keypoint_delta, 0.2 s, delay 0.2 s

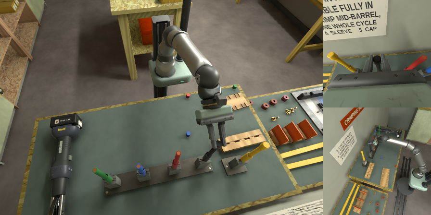R 194 537 193, 18 53 -83, -98 0 -21, 22. Base. Camera 1938, 1 85 53, 100 -1 0

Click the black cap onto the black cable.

R498515500495501498506501501 B500500500
